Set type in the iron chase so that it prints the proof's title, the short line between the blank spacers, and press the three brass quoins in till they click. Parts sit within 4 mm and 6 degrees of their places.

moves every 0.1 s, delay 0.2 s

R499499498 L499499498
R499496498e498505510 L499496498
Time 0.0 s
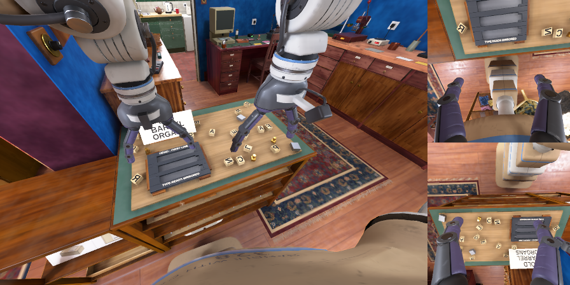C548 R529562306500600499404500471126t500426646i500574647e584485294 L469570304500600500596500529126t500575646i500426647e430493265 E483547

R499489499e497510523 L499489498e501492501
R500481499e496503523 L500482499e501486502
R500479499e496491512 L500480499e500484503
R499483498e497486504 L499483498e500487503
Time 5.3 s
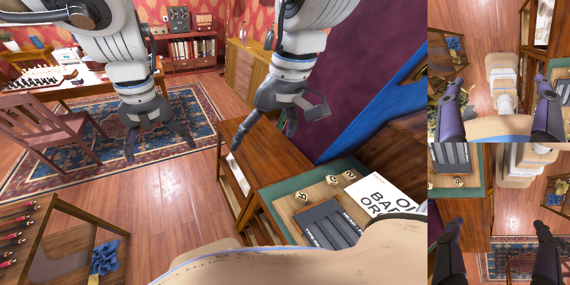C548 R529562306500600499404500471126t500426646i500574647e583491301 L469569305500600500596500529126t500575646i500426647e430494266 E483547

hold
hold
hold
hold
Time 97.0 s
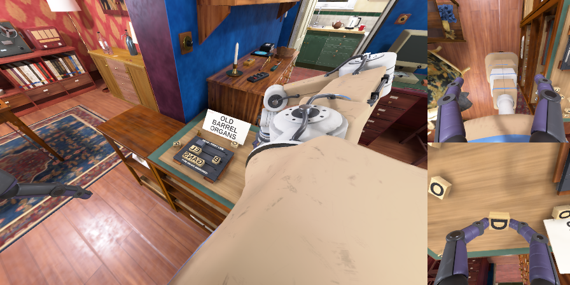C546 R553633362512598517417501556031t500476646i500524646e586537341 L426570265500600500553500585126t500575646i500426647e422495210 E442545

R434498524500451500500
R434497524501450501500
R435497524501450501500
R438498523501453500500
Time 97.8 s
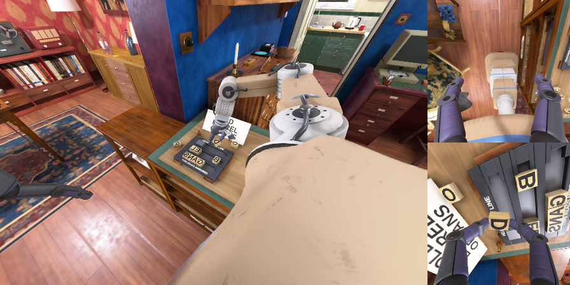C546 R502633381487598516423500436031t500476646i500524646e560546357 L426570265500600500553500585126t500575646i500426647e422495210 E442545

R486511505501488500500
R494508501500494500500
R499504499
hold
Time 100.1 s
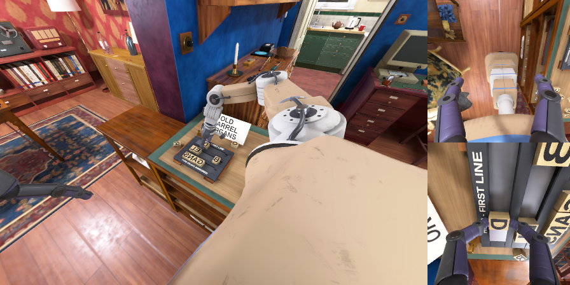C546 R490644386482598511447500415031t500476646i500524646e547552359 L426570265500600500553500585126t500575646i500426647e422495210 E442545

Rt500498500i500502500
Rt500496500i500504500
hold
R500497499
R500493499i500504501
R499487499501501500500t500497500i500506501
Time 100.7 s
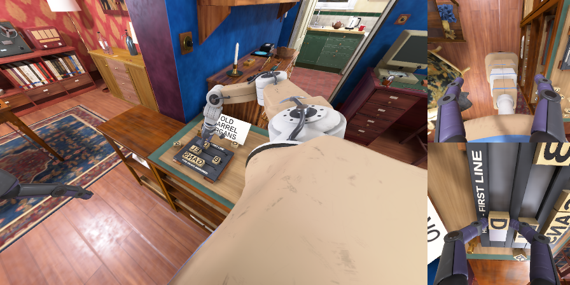C546 R490644386482598511447500415035t500474645i500525646e547552359 L426570265500600500553500585126t500575646i500426647e422495210 E442545

R493480499501504501500i500504500e496492502
R485476499502508502500t500498500i500502500
R473482500502515503500
R461490501503522504500
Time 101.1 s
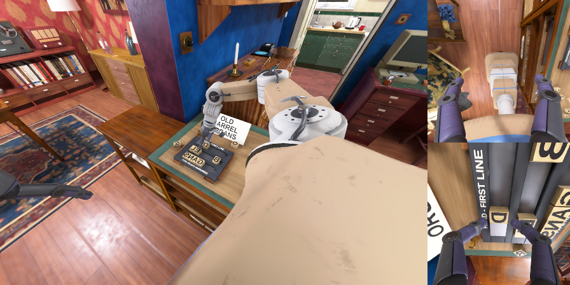C546 R489640386482598512445500417044t500470645i500530646e548550359 L426570265500600500553500585126t500575646i500426647e422495210 E442545

R449496503505529505500
R442497503507532505500
R443498502508532505500
R449499502508529504500
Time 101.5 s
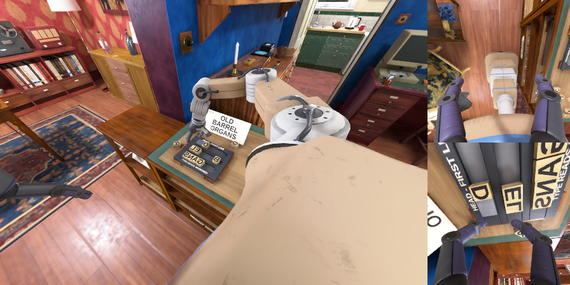C546 R474635388482596522423500436045t500469646i500531646e535551360 L426569265500600500553500585126t500575646i500426647e422494210 E442545

R462504502506522502500
R471509501505516501500
R484511500503509501500
R494509499502504501500
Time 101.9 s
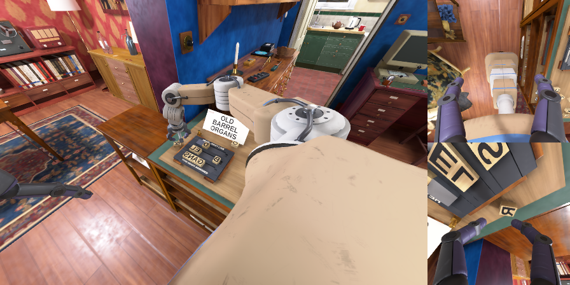C546 R453636390489593536404500471045t500469646i500531646e511554355 L427570265500600500553500585126t500575646i500426647e423494210 E442545

hold
hold
hold
R502499496500502500500
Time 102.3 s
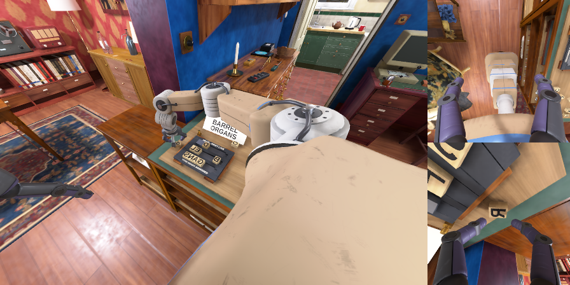C546 R449640390492591540402500480045t500469646i500531646e504557351 L427569265500600500553500585126t500575646i500426647e423494210 E442545

R503500495500503500500t500504500i500494499
R503505495t500499500i500500501
R502509497t500505500i500492499
R501511498t500499501i500501501
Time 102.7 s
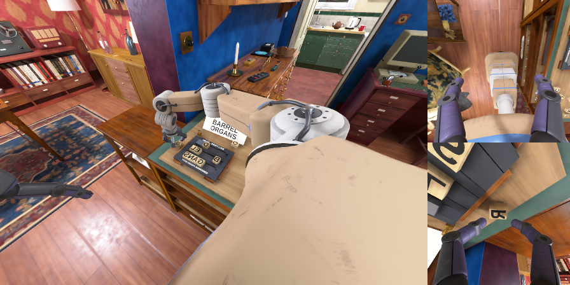C546 R449640390493591540402500482043t500470646i500530646e504558351 L427569265500600500553500585126t500575646i500426647e423494210 E442545

R501509499t500504500i500495500
R501505499t500504500i500496500
R501501498t500505500i500495500
Rt500501500i500499500
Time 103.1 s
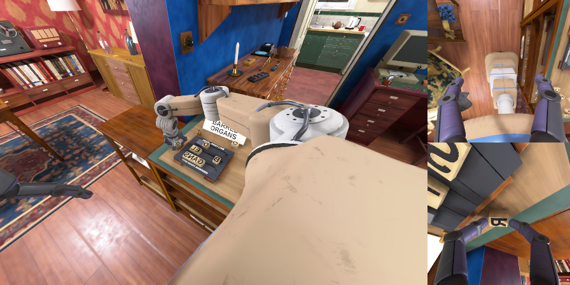C546 R449645389493591540402500482037t500472646i500526647e503560350 L427569265500600500553500585126t500575646i500426647e423494210 E442545

R501499498t500505499i500492498
Rt500510497i500484495
Rt500513495i500480493
R501498498
R501493498t500514496i500480493
R501485498
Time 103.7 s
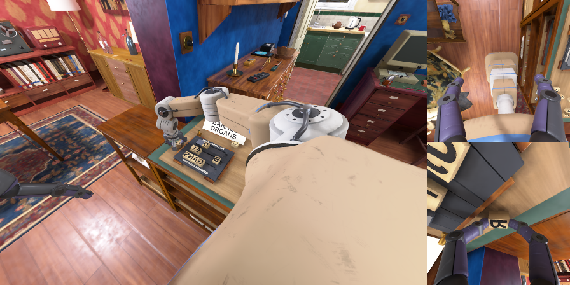C546 R449646389493591540402500482031t500476646i500523646e503560350 L427570265500600500553500585126t500575646i500426647e423494210 E442545

R505475496500497500500
R512470494500493500500e518483513
R523475489500487500500
R533484484500480500500
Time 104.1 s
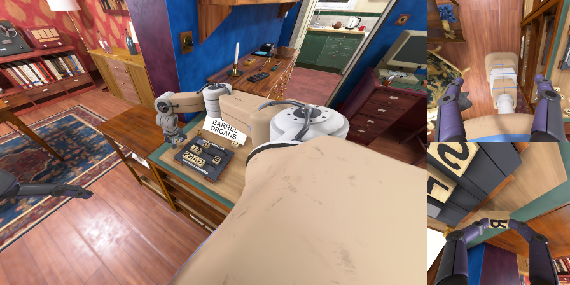C546 R452638388491591540403500478031t500476646i500523646e508556353 L427570265500600500553500585126t500575646i500426647e423494210 E442545

R546492479500472500500
R555497475500466499500
R555499473500466499500
R549499475499468500500
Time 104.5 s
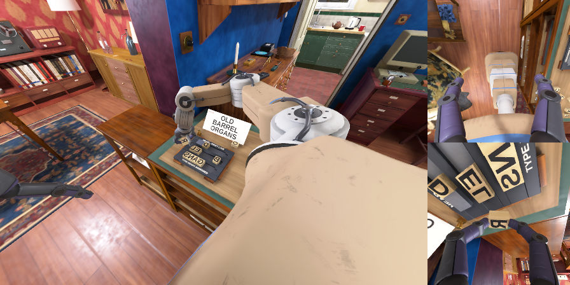C546 R465634382479591536414500450031t500476646i500523646e527553359 L427570265500600500553500585126t500575646i500426647e423494210 E442545

R540502480499474500500
R529505485500481500500
R516506491500489500500
R507505496499495500500
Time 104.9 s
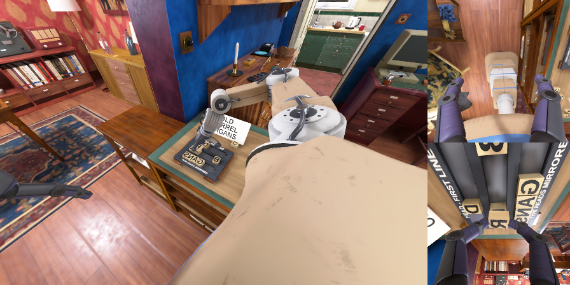C546 R483635373467591525441501420031t500476646i500523646e554549358 L426569265500600500553500585126t500575646i500426647e422494210 E442545

R503503498499498500500
hold
hold
hold
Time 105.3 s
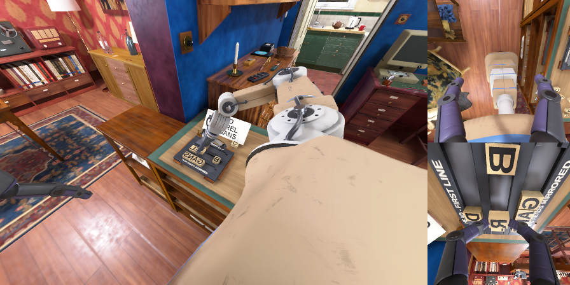C546 R486637371466591522447500415031t500476646i500523646e560548356 L426570265500600500553500585126t500575646i500426647e422494210 E442545

R500503499
R500508499
R500511499
R500510499
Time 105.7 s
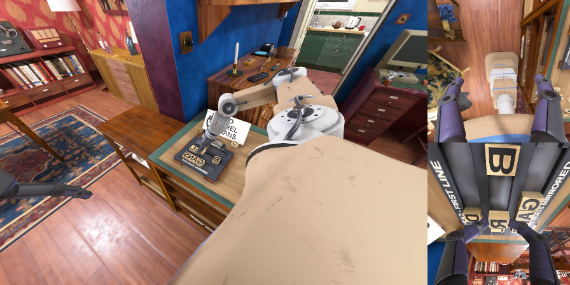C546 R486639371466591522447500415031t500476646i500523646e560549356 L426570265500600500553500585126t500575646i500426647e422494210 E442545

R499508499
R499505500
R499502500
hold
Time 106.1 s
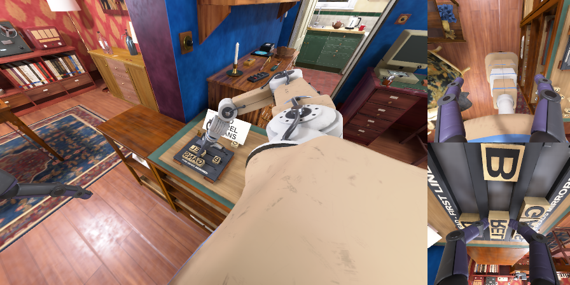C546 R486643371466591522447500415031t500476646i500523646e558550356 L426570265500600500553500585126t500575646i500426647e422494210 E442545

hold
R499500499t500510497i500485496
Rt500503499i500495499
Rt500499500i500501500
Rt500497500i500503500
R499499499t500496500i500504500
R499497499
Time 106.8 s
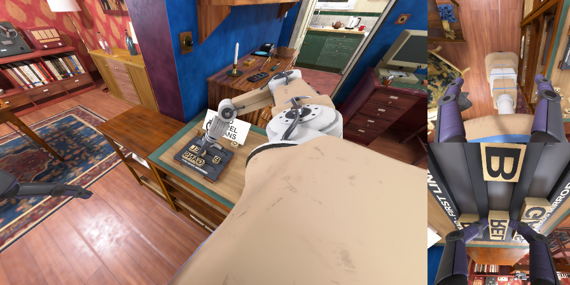C546 R485644372466591522447500415032t500475646i500524646e558551357 L426570265500600500553500585126t500575646i500426647e422495210 E442545

R500492499i500504500
R502486498500499500500t500497500i500506501
R509478498500497499500
R517474498500494499500
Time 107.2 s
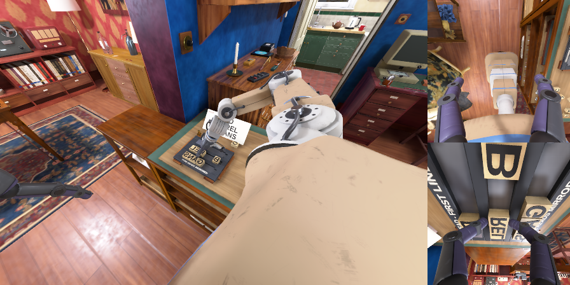C546 R485643372466591521447500415039t500471646i500526646e558551356 L426570265500600500553500585126t500575646i500426647e422494210 E442545

R528478498499489498500i500501500
R539487498499484497500
R553494498498479495500
R563498497498475494500
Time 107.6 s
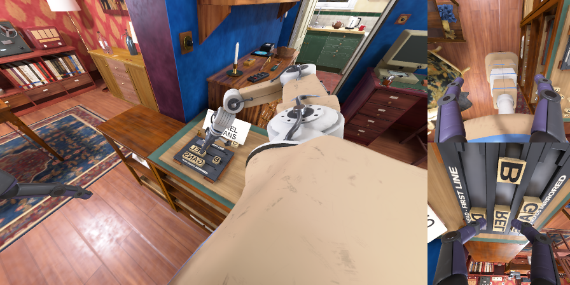C546 R492634371465592518454500411045t500469646i500531647e566545354 L426570265500600500553500585126t500575646i500426647e422494210 E442545

R570498497499472494500e535483476
R572498497499471494500e529486477
R573498497500471493500
R575499497501470492500
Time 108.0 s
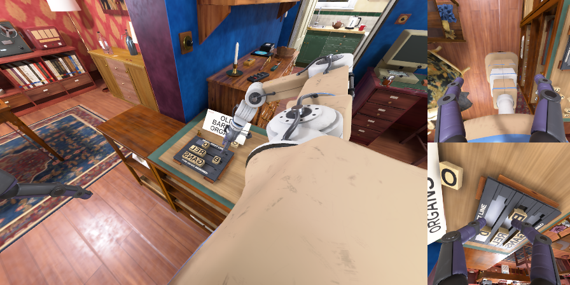C546 R516633370468595505487501401045t500469646i500531647e581537345 L426570265500600500553500585126t500575646i500426647e422494210 E442545

R575499497502470492500
R574499496502470493500
R572499496503470494500e506487490
R574499496503470494500e504488492
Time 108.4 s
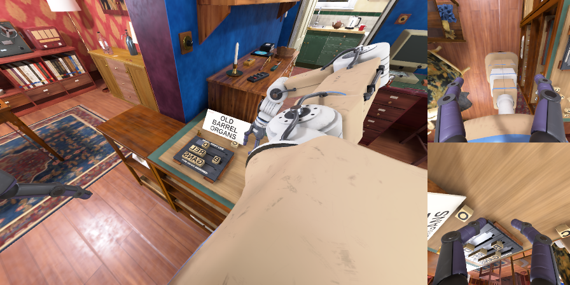C546 R547633369478597494528501404045t500469646i500531647e588530337 L426570265500600500553500585126t500575646i500426647e422495210 E442545

R574498496504470494500e503487492
R574498496505470494500e502490494
R573498496506470495500
R568499495506472496500
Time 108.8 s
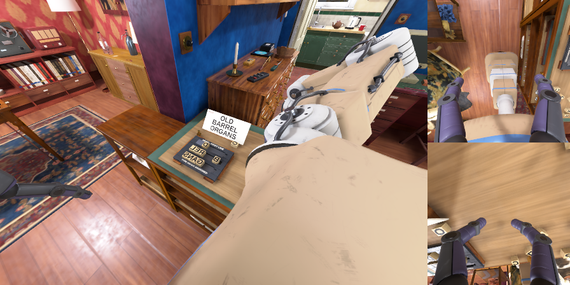C546 R577633368489599491565500424045t500469646i500531647e591524333 L426570265500600500553500585126t500575646i500426647e422495210 E442545

R562499496505475496500
R552501496505479497500
R539508497504484498500
R527514497503489498500
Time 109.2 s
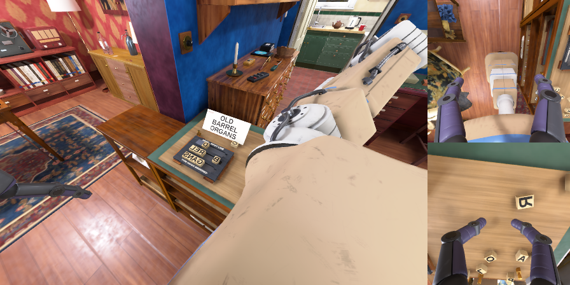C546 R606633367497600496589501455045t500469646i500531647e591522331 L426569265500600500553500585126t500575646i500426647e421495210 E442545

R516515498502493499500
R508512499
R502506499
hold
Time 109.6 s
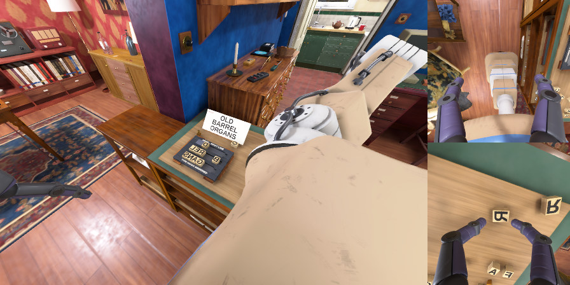C546 R619638366499600499596500472045t500469646i500531647e592528331 L426569265500600500553500585126t500575646i500426647e421495210 E442545

hold
hold
hold
R500498497500499500500t500502500i500496499
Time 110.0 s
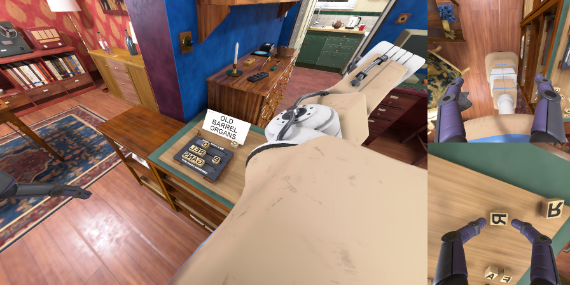C546 R620640366499600500596500473045t500469646i500531647e593530332 L426569265500600500553500585126t500575646i500426647e421495210 E442545

R499499496t500506499i500490498
R499504496t500502500i500496500
R500510497t500499501i500502501
R500512498i500505501
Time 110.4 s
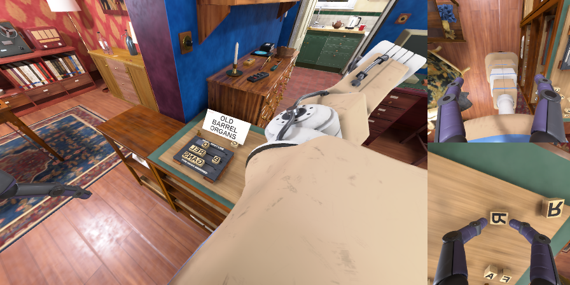C546 R620640366500600500596500474036t500472645i500525645e593529332 L426569265500600500553500585126t500575646i500426647e421495210 E442545

R500509499t500504500i500496500
R500505499i500495500
R500502499t500506500
Rt500501500i500499500
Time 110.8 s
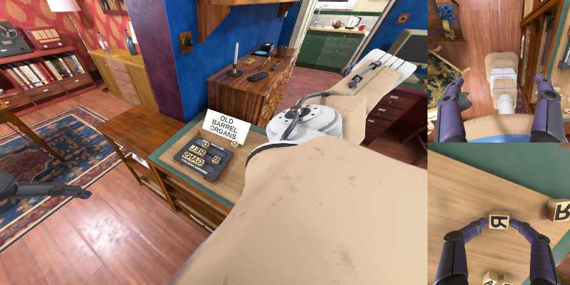C546 R620645365499600499596501474036t500473646i500526646e592533332 L426569265500600500553500585126t500575646i500426647e421495210 E442545

Rt500505498i500492498
R500499498t500510496i500485495
Rt500513495i500481493
R500497498t500513496
R500492498i500481494
